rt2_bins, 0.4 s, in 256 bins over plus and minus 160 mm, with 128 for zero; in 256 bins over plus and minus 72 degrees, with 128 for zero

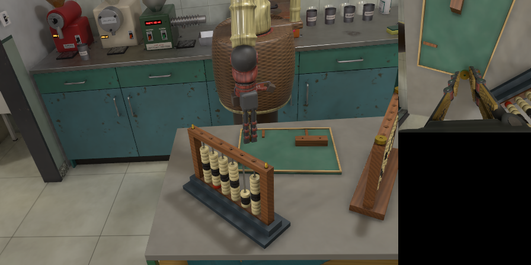R 542 -52 101, 0 0 -100, 98 21 0, 24. Base. Camera 1549 -78 781, -83 -12 -54, -6 99 -12

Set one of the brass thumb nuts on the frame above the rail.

0 155 96 168 128 128 157 227 128 128 128
